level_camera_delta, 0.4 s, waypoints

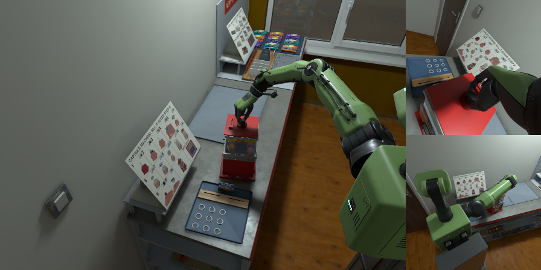R 173 872 1060, 0 100 0, -94 0 -34, 7, tips 4 32 125, 26 65 126, 7 44 70, -10 41 62. Base. Camera 1210, -1 67 74, 100 2 0

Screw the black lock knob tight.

R500500501500500500493t513507497i491493497m500500500r500500500 B500500500
